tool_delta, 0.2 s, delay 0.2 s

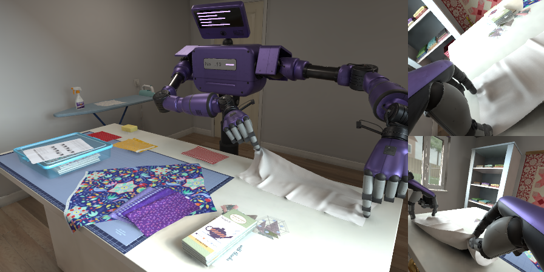R 243 478 1242, 43 76 -49, -20 -45 -87, 0, tips 27 82 214, 28 106 217, 12 79 110, -17 75 98, -39 73 89. L 598 565 884, -1 100 0, 63 1 78, 68, tips 26 -17 218, 26 -146 220, 11 -76 124, -17 -70 109, -38 -70 98. Camera 591, -1 32 95, 100 2 0

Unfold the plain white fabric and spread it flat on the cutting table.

R500500500500500500501t502518492i503481494m500500500r500500499l501500500 L499500503501500500546t500533498i500478500m499499506r499500506l501501505
